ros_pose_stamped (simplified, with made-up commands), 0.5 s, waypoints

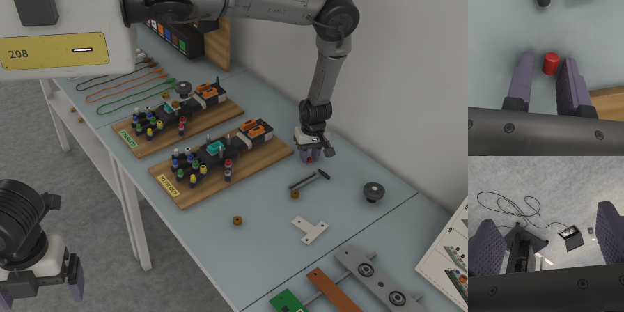R 518 13 336, 0 0 -100, 0 100 0, 94. L -85 610 14, 0 0 -100, 7 -100 0, 26. Base. Camera 936 260 958, -74 8 -67, 12 99 -1
right_pose: {position: {x: 0.5176, y: 0.0130, z: 0.3357}, orientation: {x: 0.000, y: 1.000, z: 0.000, w: 0.000}}
right_gripper: {position: 0.0940}
left_pose: {position: {x: -0.0849, y: 0.6100, z: 0.0138}, orientation: {x: -0.999, y: -0.035, z: -0.002, w: 0.000}}
left_gripper: {position: 0.0265}
base: {forward: 0.0000, left: 0.0000, turn_left: 0.000}

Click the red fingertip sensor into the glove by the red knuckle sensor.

left_pose: {position: {x: -0.0837, y: 0.6096, z: 0.0357}, orientation: {x: -0.997, y: -0.035, z: -0.069, w: 0.005}}
base: {forward: 0.0001, left: 0.0001, turn_left: 0.000}
